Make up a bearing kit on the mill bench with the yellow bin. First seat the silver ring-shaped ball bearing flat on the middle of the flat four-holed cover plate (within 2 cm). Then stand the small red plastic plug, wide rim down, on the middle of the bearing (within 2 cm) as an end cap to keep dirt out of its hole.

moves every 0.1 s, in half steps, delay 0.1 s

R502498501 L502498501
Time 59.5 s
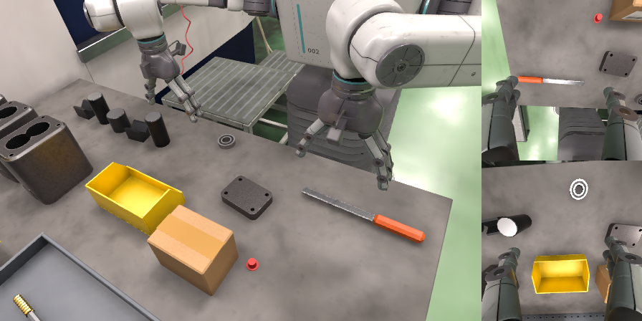C544 R446605411500600500584500446126t500425646i512574647m488574647e422560501 L533599347500600500416500554126t500575645i512426647m488426647e626556348

R510506506t500506500i500494500m500494500 L513490499
R521522513t500512500i500489500m500489500 L534480496
R533540520t500511500i500489500m500489500 L552480493
R545554527t500509499i500490499m500490499 L566490490
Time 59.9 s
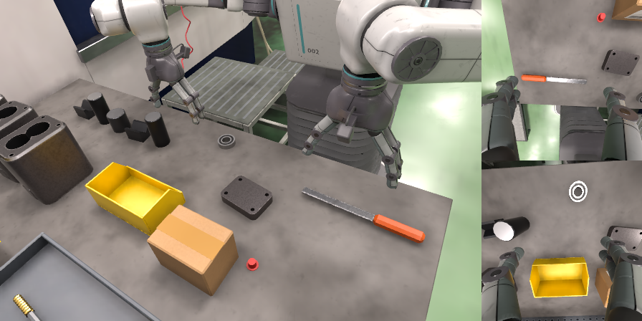C544 R448608412500600500584500446119t500431646i512567647m488567647e422561502 L536598346500600500416500554126t500575645i512426647m488426647e629556349

R550562531t500507500i500489500m500489500 L562504490
R554566532t500506500i500489500m500489500 L544514492
R554570532t500506500i500489500m500489500 L523514496
R554572532t500506500i500496500m500496500
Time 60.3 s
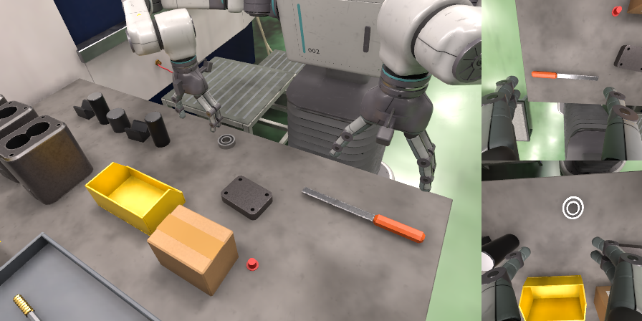C544 R460623419500600500584500446092t500443646i512552647m488552647e422565505 L548599344500600500416500554126t500575645i512426647m488426647e640558351

R550566531t500507500i500496500m500496500e499512497
R543554528t500503500i500499500m500499500 L501496503
R534540522t500504501i500492500m500492500
R526530517t500499500i500498500m500498500
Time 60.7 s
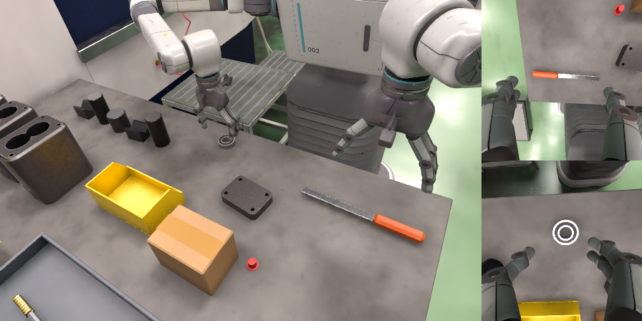C544 R470638425500600500584500446082t500449646i512548647m488548647e422569505 L549599344500600500416500554126t500575645i512426647m488426647e641558351

R516516509t500502500
Rt500511499i500493500m500493500
Rt500503500i500501500m500501500
R501496503
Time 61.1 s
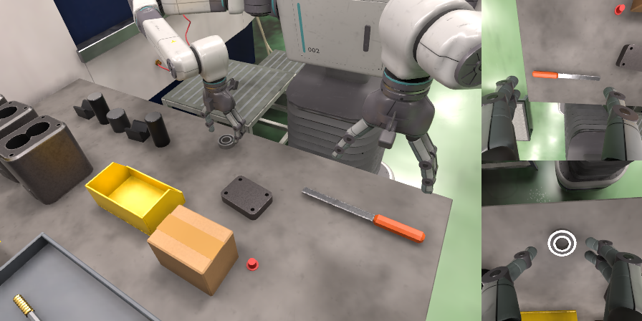C544 R473641426500600500584500446070t500455646i512542647m488542647e421570504 L549600344500600500416500554126t500575645i512426647m488426647e641558351

Rt500497500
hold
hold
R501496503 L503496503
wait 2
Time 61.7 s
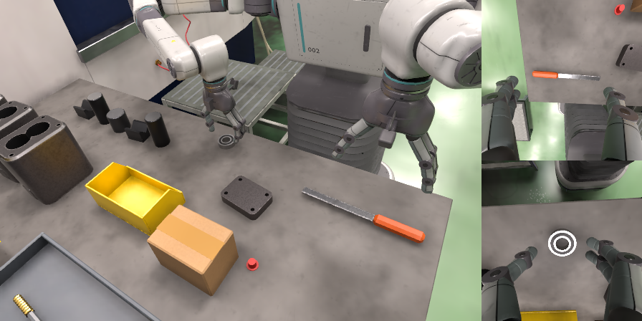C544 R473641427500600500584500446076t500453646i512546647m488546647e421570504 L549599344500600500416500554126t500575645i512426647m488426647e641558351

L502496501
hold
R502500501t500503500i500497500m500497500
R502508501t500505500i500495500m500495500
R501518503
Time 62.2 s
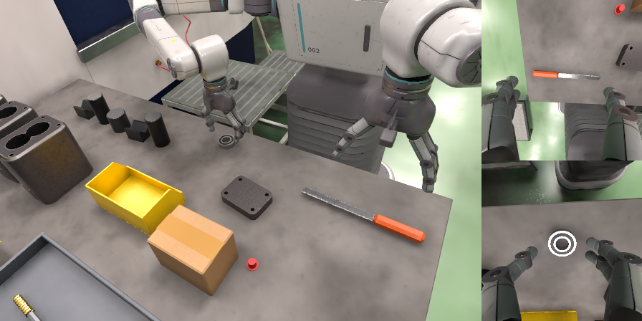C544 R473641426500600500584500446073t500454646i512545647m488545647e421570504 L549599344500600500416500554126t500575645i512426647m488426647e641558351

R499526502t500502500i500498500m500498500
R499526502t500507499i500494499m500494499
R501518503t500502500i500498500m500498500
R502510501t500499500i500501500m500501500
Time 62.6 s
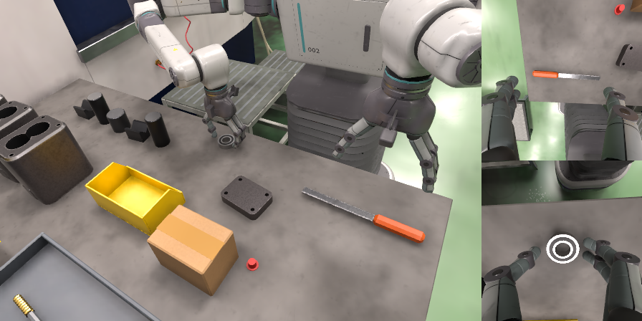C544 R473647427500600500584500446062t500460645i512539646m488539646e421572504 L549599344500600500416500554126t500575645i512426647m488426647e641558351

Rt500497500
Ri500502500m500502500
Rt500501500i500499500m500499500
Rt500505500i500495500m500495500
hold
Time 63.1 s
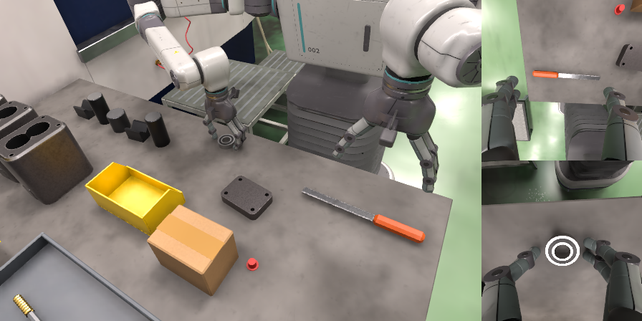C544 R473648426500600500584500446066t500458646i512541647m488541647e421573503 L549599344500600500416500554126t500575645i512426647m488426647e641558351

Rt500505500i500495500m500495500
Rt500505500i500495500m500495500
Rt500505500i500495500m500495500
Rt500505500i500495500m500495500
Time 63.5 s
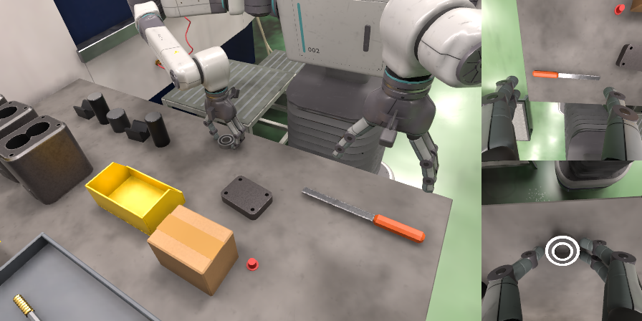C544 R473648426500600500584500446053t500465646i512534647m488534647e421573503 L549599344500600500416500554126t500575645i512426647m488426647e641558351

Rt500505500i500495500m500495500
Rt500505500i500495500m500495500
Rt500499500i500499500m500495500
Rt500505499i500497499m500497499
R501498503t500511497i500493498m500493498
Rt500518495i500489497m500490497
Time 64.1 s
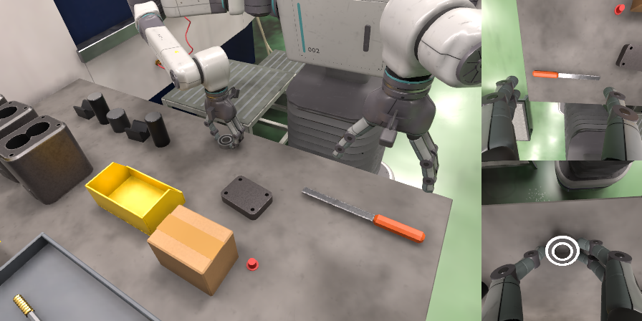C544 R473648426500600500584500446045t500467646i512530647m488529647e421573503 L549599344500600500416500554126t500575645i512426647m488426647e641558351

Rm500489497
Ri500488497m500488497
hold
hold
R502488501
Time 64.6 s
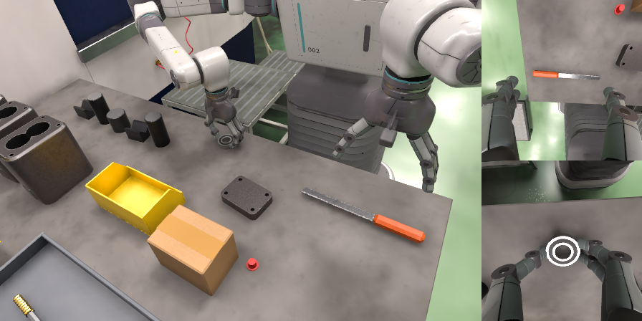C544 R473648427500600500584500446042t500470645i512529646m488529646e421573504 L549599344500600500416500554126t500575645i512426647m488426647e641558351

R502478501
R501466503499500502500
R501456503
R501458503
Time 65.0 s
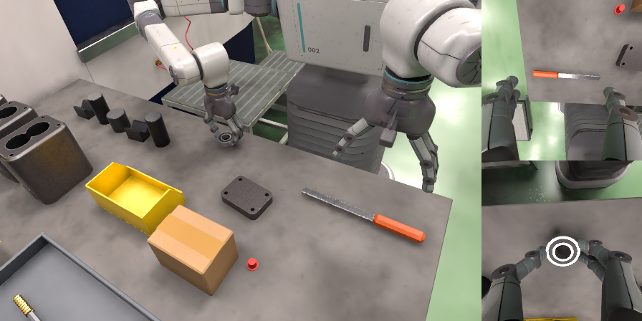C544 R473644427500600500584500446042t500470645i512529646m488529646e421572504 L549599344500600500416500554126t500575645i512426647m488426647e641558351

R500468500
R500482500
hold
hold
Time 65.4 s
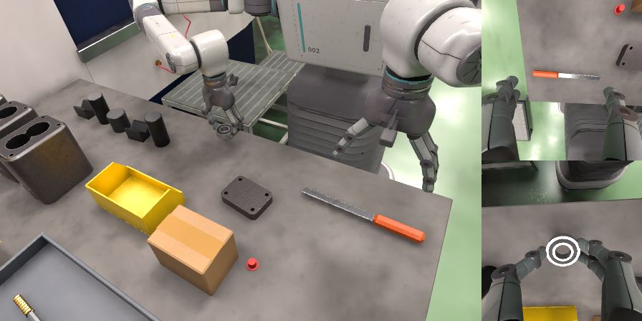C544 R473638427499600500584501446042t500470645i512529646m488529646e421570505 L549599344500600500416500554126t500575645i512426647m488426647e641558351

R501496503
R503494499
R507484483e500488474
R510474465e498482456
R516468444e500484435
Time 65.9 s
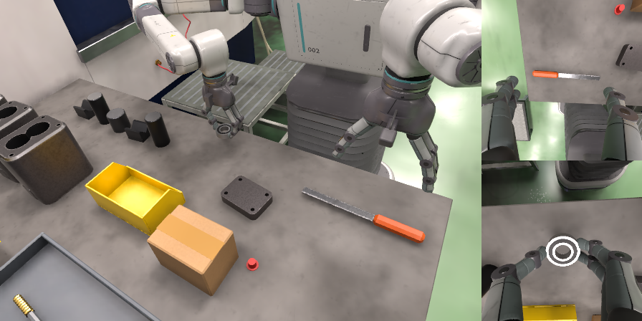C544 R473637425499600500584500446042t500470645i512529646m488529646e421569503 L549599344500600500416500554126t500575645i512426647m488426647e641558351

R520470428e504486420
R525472415498500499500e514484406
R527480410e520488402
R528488408
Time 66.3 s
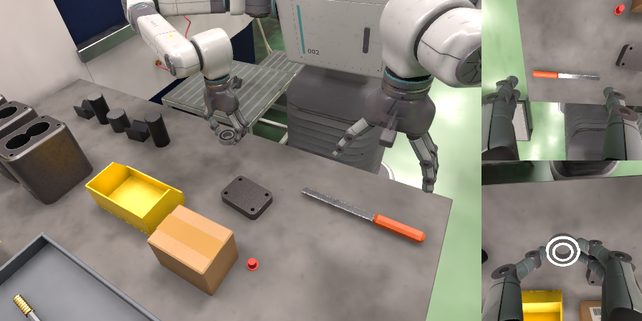C544 R477631410500600500584500446042t500470645i512529646m488529646e423565486 L549599344500600500416500554126t500575645i512426647m488426647e641559351

R526496407
R526504407
R526510409
R521516425498500499500
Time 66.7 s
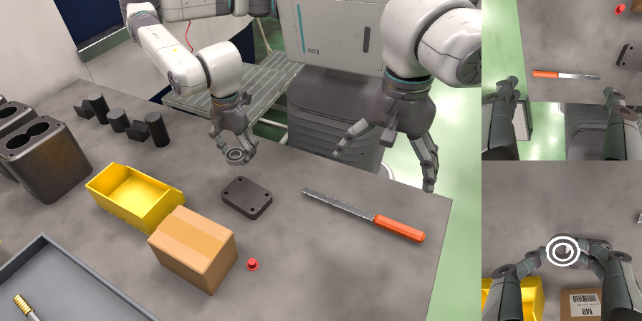C544 R483631389500600500584500446042t500470645i512529646m488529646e429565466 L549599344500600500416500554126t500575645i512426647m488426647e641559351

R518520438
R513520458
R507516473
R503508488
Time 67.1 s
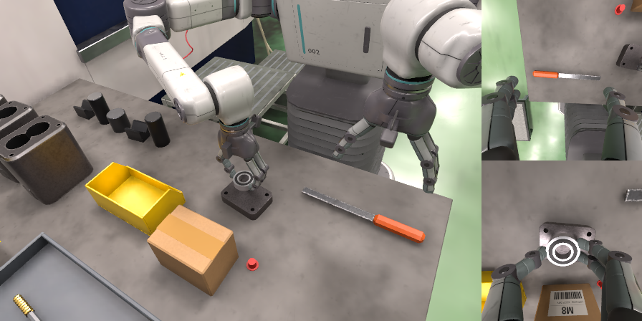C544 R487635374500600500584500446042t500470645i512529646m488529646e436567453 L549599344500600500416500554126t500575645i512426647m488426647e641559351

R501500498
hold
hold
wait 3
R499496504
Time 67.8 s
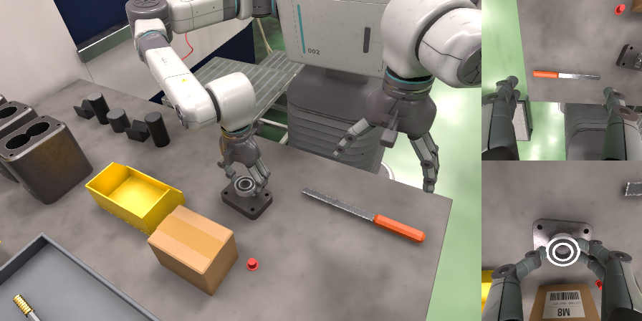C544 R487637372500600500584500446042t500470645i512529646m488529646e437568452 L549599344500600500416500554126t500575645i512426647m488426647e641559351

hold
hold
hold
R499512502
R499526502
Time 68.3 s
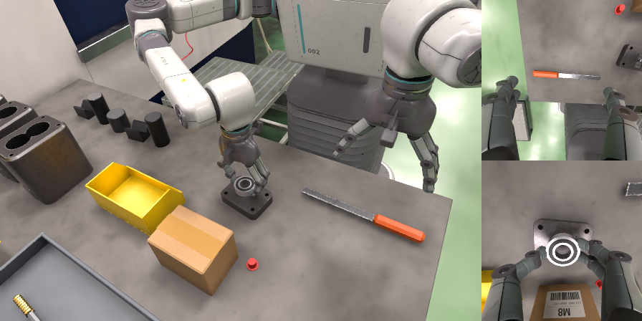C544 R487637373500600500584500446042t500470645i512529646m488529646e436568452 L549599344500600500416500554126t500575645i512426647m488426647e641559351

R499524502
R499514502t500512497i500491498m500491498
R500506504t500504499i500497499m500497499
Rt500499500i500501500m500501500
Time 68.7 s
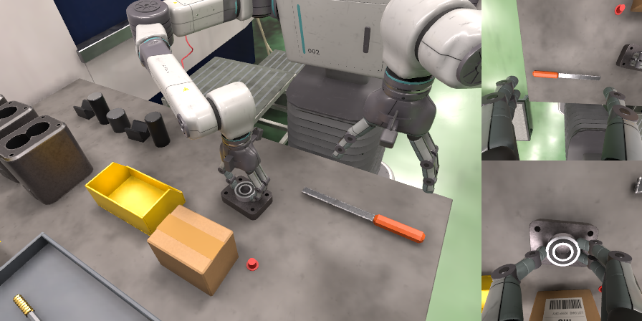C544 R487641372500600500584500446042t500470645i512529646m488529646e437570452 L549599344500600500416500554126t500575645i512426647m488426647e641559351

Rt500499500i500501500m500501500
Rt500498500i500502500m500502500
Rt500498500i500503500m500502500
Rt500494500i500506500m500506500
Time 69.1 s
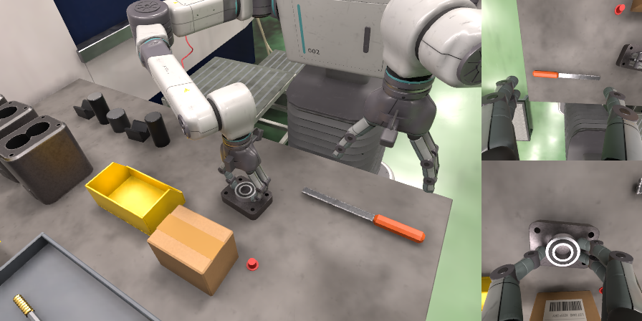C544 R487642373500600499584500446046t500468645i512531646m488531646e436570452 L549599344500600500416500554126t500575645i512426647m488426647e641559351

Rt500489500i500511500m500511500
Rt500489500i500511500m500511500
Rt500492500
hold
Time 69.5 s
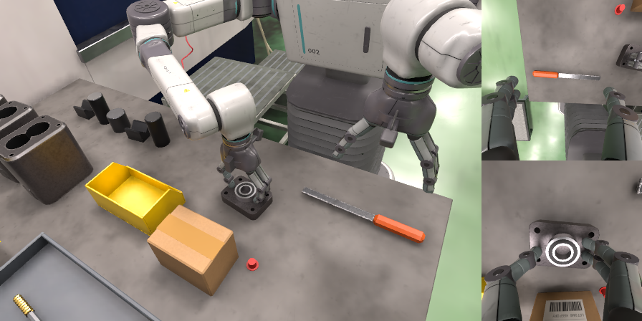C544 R487642373500600500584500446064t500459645i512540646m488540647e436570452 L549599344500600500416500554126t500575645i512426647m488426647e641559351

hold
hold
hold
R499474504 L487504499500484500500t500494500i500506500m500506500
R494450509e498476506 L475514497502468501500t500489500i500511500m500511500
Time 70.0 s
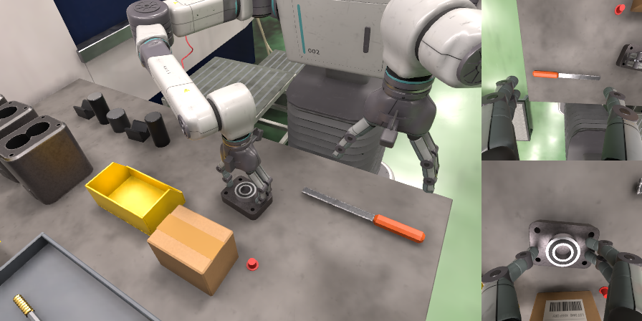C544 R487642373500600500584500446072t500455645i512544646m488544646e436570452 L549599344500600500415500552126t500575645i512426647m488426647e641559351

R480440529 L463522496502462501500t500488500i500512500m500512500
R463440550502500501500 L455526493502462501500t500490500i500511500m500511500e457498489
R450440566 L449530493500462500500t500493500i500511500m500511500
R445440573 L447532492500462500500t500495500i500511500m500511500
